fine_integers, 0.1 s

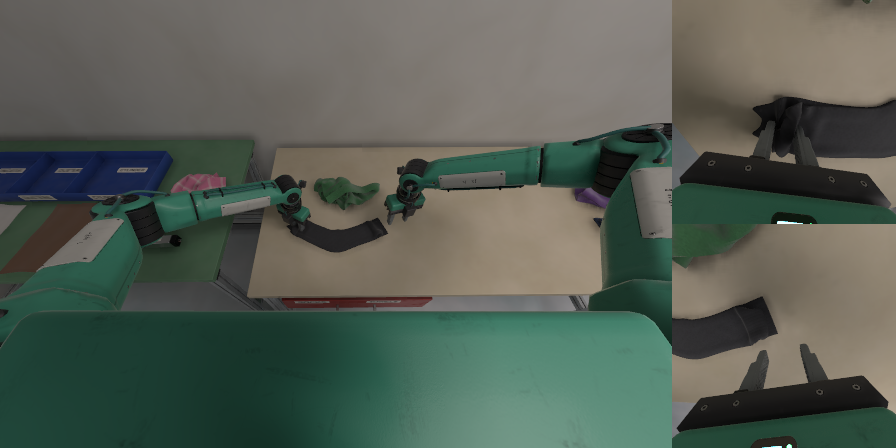R 559 -213 899, -1 0 -100, 26 -97 0, 47. L 584 148 816, 0 -1 -100, -50 -86 1, 27. Base. Head 0 57. Camera 125 0 1548, 54 0 -84, 0 -100 0
55871,-21329,89913,-31124,-4103,116,4663,58420,14757,81558,30205,-8134,20,2723,0,0,0,12,10000

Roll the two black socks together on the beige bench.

55884,-21335,89910,-31122,-4104,117,4663,58219,14437,81265,30204,-8134,4,2123,-1,13,0,29,9993
